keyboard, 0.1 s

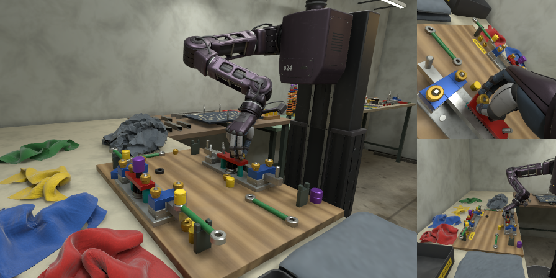R 99 222 699, 0 100 0, -68 0 -74, 14, tips 11 23 104, 20 49 105, 5 51 106, -8 36 47, -18 35 43. Base. Camera 319, 1 25 97, 100 -3 0

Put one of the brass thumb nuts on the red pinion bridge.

> a1 r1 e7 x14
